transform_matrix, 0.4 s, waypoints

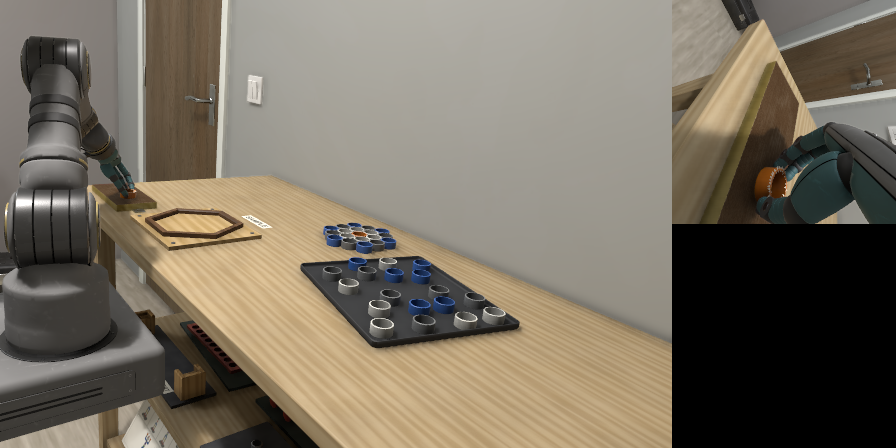R 309 512 34, 42 -21 -89, 44 90 0, 27, tips 13 19 104, 18 59 105, 4 60 105. Base. Camera -85 -771 374, 60 75 -28, 79 -60 10
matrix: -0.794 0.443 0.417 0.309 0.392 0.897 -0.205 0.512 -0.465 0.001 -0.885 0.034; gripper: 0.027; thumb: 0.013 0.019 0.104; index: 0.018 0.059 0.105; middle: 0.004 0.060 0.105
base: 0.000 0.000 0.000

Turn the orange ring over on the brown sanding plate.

matrix: -0.883 0.443 0.156 0.311 0.437 0.897 -0.073 0.512 -0.173 0.004 -0.985 0.043; gripper: 0.013; thumb: 0.014 0.030 0.102; index: 0.018 0.051 0.103; middle: 0.004 0.055 0.104
